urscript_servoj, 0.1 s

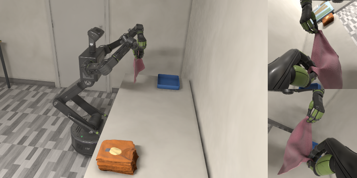R joints 117 45 -77 87 125 -77 -17, 453 -121 1146, 7 16 -98, 33 93 18, 0, tips 18 43 123, 22 58 126, 5 56 124, -12 52 122, -28 54 109. L joints 113 44 -70 88 121 -80 -14, 452 118 1144, 7 -17 -98, -34 92 -18, 0, tips 15 -43 122, 22 -58 125, 4 -58 126, -12 -53 122, -27 -54 109. Torso joints 286. Base. Camera 656 -1959 1827, -10 88 -47, 99 14 4
servoj([2.0506, 0.7902, -1.3388, 1.5270, 2.1822, -1.3466, -0.2985]) # right
rq_move(255) # right
set_thumb([0.018, 0.043, 0.123]) # right
set_index([0.022, 0.058, 0.126]) # right
set_middle([0.005, 0.056, 0.124]) # right
set_ring([-0.012, 0.052, 0.122]) # right
set_little([-0.028, 0.054, 0.109]) # right
servoj([1.9673, 0.7761, -1.2169, 1.5389, 2.1117, -1.3891, -0.2497]) # left
rq_move(254) # left
set_thumb([0.015, -0.043, 0.122]) # left
set_index([0.022, -0.058, 0.125]) # left
set_middle([0.004, -0.058, 0.126]) # left
set_ring([-0.012, -0.053, 0.122]) # left
set_little([-0.027, -0.054, 0.109]) # left
set_torso([0.286])
set_base([0.000, 0.000, 0.0000])

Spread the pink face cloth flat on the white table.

servoj([2.0511, 0.7905, -1.3392, 1.5262, 2.1824, -1.3476, -0.2992]) # right
set_thumb([0.017, 0.056, 0.117]) # right
set_index([0.021, 0.046, 0.121]) # right
set_middle([0.004, 0.053, 0.123]) # right
set_ring([-0.012, 0.053, 0.122]) # right
servoj([1.9679, 0.7761, -1.2169, 1.5384, 2.1110, -1.3901, -0.2490]) # left
rq_move(255) # left
set_thumb([0.017, -0.056, 0.117]) # left
set_index([0.020, -0.048, 0.122]) # left
set_middle([0.004, -0.052, 0.123]) # left
set_ring([-0.012, -0.053, 0.121]) # left
